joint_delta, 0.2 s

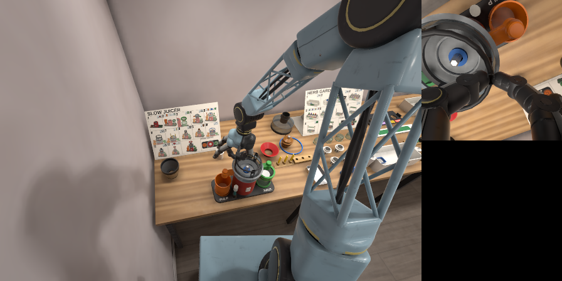R joints 15 25 26 130 -19 27 -46, 543 78 254, 2 5 -100, 33 94 5, 2, tips 0 -15 175, 30 95 177, 0 10 177, -30 94 176. Torso joints 597. Base. Camera 17 203 984, 65 -1 -76, -1 -100 0

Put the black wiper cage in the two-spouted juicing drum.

R490509488505487480510498t500519491i500500500m500472484r500500500 B500500500
